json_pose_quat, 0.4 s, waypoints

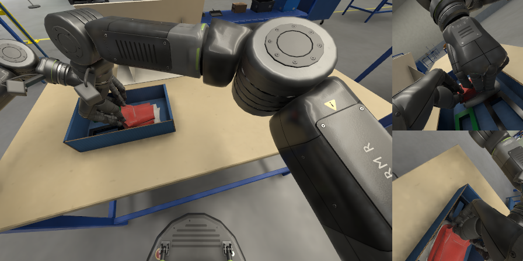R 464 236 65, 20 -22 -95, -28 92 -27, 0, tips 12 37 125, 23 48 125, 2 49 126, -12 47 121, -27 49 109. L 547 257 64, 1 -36 -93, -27 90 -35, 0, tips 16 -39 124, 23 -51 126, 4 -48 125, -13 -47 121, -27 -49 109. Base. Head 0 39. Camera 215 3 372, 57 0 -82, 0 -100 0
{"right": {"position": [0.464, 0.236, 0.065], "rotation": [0.081, -0.156, 0.976, -0.127], "gripper": 0.000, "thumb": [0.012, 0.037, 0.125], "index": [0.023, 0.048, 0.125], "middle": [0.002, 0.049, 0.126], "ring": [-0.012, 0.047, 0.121], "little": [-0.027, 0.049, 0.109]}, "left": {"position": [0.547, 0.257, 0.064], "rotation": [0.023, 0.136, -0.973, 0.183], "gripper": 0.000, "thumb": [0.016, -0.039, 0.124], "index": [0.023, -0.051, 0.126], "middle": [0.004, -0.048, 0.125], "ring": [-0.013, -0.047, 0.121], "little": [-0.027, -0.049, 0.109]}, "base": [0.000, 0.000, 0.000], "head": [0.000, 0.682]}

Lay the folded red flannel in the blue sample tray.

{"right": {"position": [0.463, 0.238, 0.060], "rotation": [0.085, -0.156, 0.976, -0.124], "thumb": [0.019, 0.069, 0.110], "index": [0.019, 0.033, 0.118], "middle": [0.005, 0.039, 0.121]}, "left": {"position": [0.546, 0.258, 0.060], "rotation": [0.021, 0.136, -0.973, 0.184], "thumb": [0.019, -0.068, 0.111], "index": [0.019, -0.033, 0.118], "middle": [0.005, -0.042, 0.122]}}
